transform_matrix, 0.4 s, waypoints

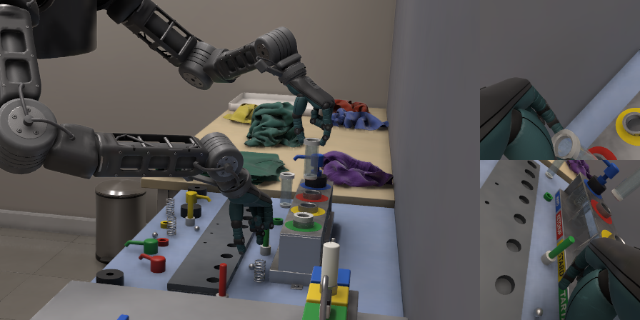R 495 -138 59, 12 -4 -99, 39 92 1, 32, tips 15 15 124, 15 80 125, 7 44 74, -10 40 66. L 591 73 239, 1 0 -100, -96 26 -1, 20, tips 16 -22 124, 15 -70 125, 6 -45 62, -10 -43 55. Base. Camera 712 -1510 559, -17 96 -23, 98 19 4
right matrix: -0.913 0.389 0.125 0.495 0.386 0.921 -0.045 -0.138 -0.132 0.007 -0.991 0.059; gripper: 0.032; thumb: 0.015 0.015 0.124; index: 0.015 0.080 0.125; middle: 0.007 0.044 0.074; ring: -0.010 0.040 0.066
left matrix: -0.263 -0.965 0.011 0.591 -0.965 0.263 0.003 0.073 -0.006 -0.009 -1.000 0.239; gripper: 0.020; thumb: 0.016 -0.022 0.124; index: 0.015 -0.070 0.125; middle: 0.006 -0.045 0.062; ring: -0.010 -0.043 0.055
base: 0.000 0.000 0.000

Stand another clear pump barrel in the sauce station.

right thumb: 0.015 0.014 0.124; index: 0.016 0.080 0.125; middle: 0.007 0.044 0.073; ring: -0.010 0.040 0.065
left matrix: -0.268 -0.963 0.014 0.591 -0.963 0.268 -0.004 0.072 0.000 -0.015 -1.000 0.219; gripper: 0.004; thumb: 0.017 -0.036 0.121; index: 0.017 -0.056 0.122; ring: -0.010 -0.043 0.056
